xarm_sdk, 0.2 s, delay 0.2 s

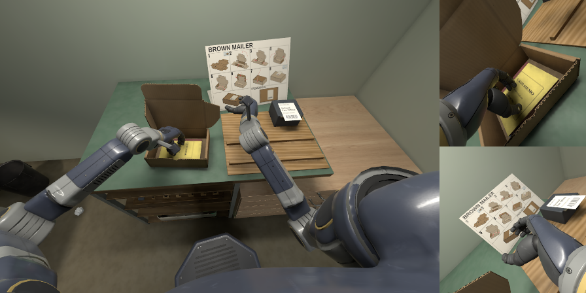R 585 -205 990, 85 40 -34, 42 -91 0, 58, tips 15 10 125, 21 83 125, 4 83 125, -12 84 121, -28 86 109. L 521 56 866, 5 -3 -100, -82 57 -6, 41, tips 14 -19 125, 24 -75 126, 6 -75 125, -10 -40 66, -21 -39 60. Base. Head -14 54. Camera 100 -18 1419, 56 -14 -81, -25 -97 0
right.set_servo_cartesian([585.2, -204.7, 989.8, 179.8, -69.9, 25.1])
right.set_gripper_position(509)
right.move_thumb(15.3, 10.5, 124.7)
right.move_index(20.7, 82.7, 125.5)
right.move_middle(4.0, 83.2, 125.3)
right.move_ring(-12.5, 84.0, 121.5)
right.move_little(-27.6, 85.8, 109.2)
left.set_servo_cartesian([520.9, 55.7, 866.4, -176.8, 0.0, -125.1])
left.set_gripper_position(367)
left.move_thumb(14.5, -18.5, 124.9)
left.move_index(23.6, -74.9, 125.6)
left.move_middle(6.2, -75.0, 125.2)
left.move_ring(-10.1, -40.4, 66.1)
left.move_little(-21.4, -38.9, 59.7)
base.move(0.0, 0.0, 0.0)
head.move(-14.4, 54.4)

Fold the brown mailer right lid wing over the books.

right.set_servo_cartesian([587.8, -194.7, 989.3, 179.9, -69.8, 25.0])
right.set_gripper_position(506)
right.move_thumb(15.1, 10.5, 124.7)
right.move_index(21.2, 83.1, 125.5)
right.move_middle(4.0, 82.9, 125.4)
right.move_ring(-12.5, 83.8, 121.4)
right.move_little(-27.5, 85.4, 109.6)
left.set_servo_cartesian([520.6, 56.8, 852.2, -176.2, 0.0, -124.9])
left.set_gripper_position(361)
left.move_thumb(18.5, -19.5, 124.5)
left.move_index(23.7, -75.1, 125.6)
left.move_middle(6.3, -75.1, 125.2)
left.move_ring(-10.1, -40.4, 66.5)
left.move_little(-21.3, -39.3, 59.2)
base.move(0.0, 0.1, 0.0)
head.move(-14.2, 54.4)
